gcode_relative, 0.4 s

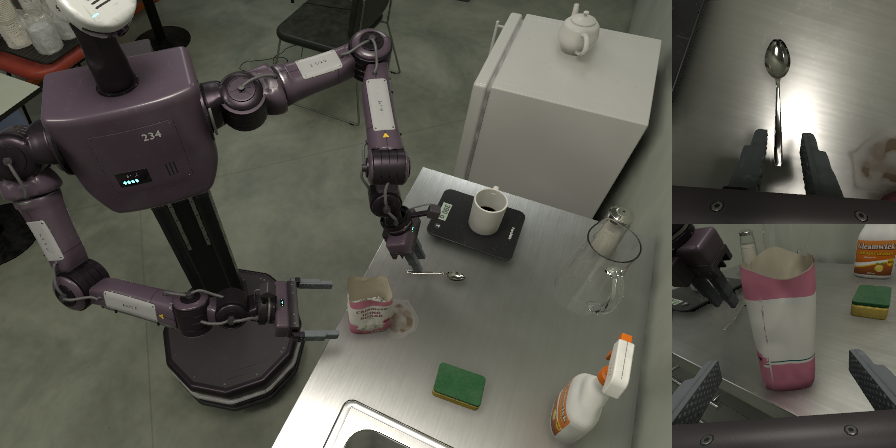R 445 285 77, 20 95 -26, 98 -20 0, 110. L 383 524 55, 29 33 -90, 82 -57 6, 28. Camera 939 171 1009, -60 17 -78, 32 95 -4

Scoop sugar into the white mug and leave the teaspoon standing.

T1 G91 G1 X0.4 Y3.8 Z-4.9
T2 G91 G1 X3.4 Y9.3 Z-3.0 A-1.5 B4.0 C4.8 S28.0
